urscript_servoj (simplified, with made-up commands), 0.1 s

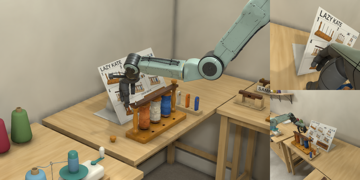R joints -30 25 64 -33 -71 64, 671 233 144, -1 -1 -100, 88 -47 0, 44, tips 19 25 149, 31 88 150, 8 87 150, -13 48 80. Torso joints 832. Base. Camera -879 1332 1013, 74 -55 -39, -59 -80 1
servoj([-0.5262, 0.4410, 1.1177, -0.5739, -1.2438, 1.1111])
rq_move(159)
set_thumb([0.019, 0.025, 0.149])
set_index([0.031, 0.088, 0.150])
set_middle([0.008, 0.087, 0.150])
set_ring([-0.013, 0.048, 0.080])
set_torso([0.832])
set_base([0.000, 0.000, 0.0000])

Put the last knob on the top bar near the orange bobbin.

servoj([-0.5652, 0.4185, 1.0935, -0.5175, -1.0998, 0.9671])
rq_move(158)
set_index([0.031, 0.087, 0.150])
set_base([0.000, 0.000, -0.0004])
